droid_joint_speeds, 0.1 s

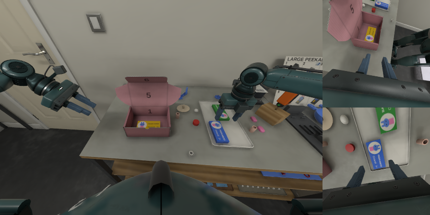R joints 103 62 -106 108 95 -83 48, 435 -294 118, 0 1 -100, -4 -100 -1, 70. L joints 103 77 -104 99 136 -74 -75, 423 285 187, 0 -70 -71, -100 0 0, 34. Torso joints 331. Base. Head 0 43. Camera 112 0 484, 73 0 -68, 0 -100 0

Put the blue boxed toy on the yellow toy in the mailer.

[-0.18, 0.01, -0.06, 0.01, -0.15, 0.19, -0.01, 0.37, 0.00, 0.00, 0.00, 0.00, 0.00, 0.00, 0.00, 0.69, -0.001, 0.000, 0.000, 0.00, 0.00, 0.00]
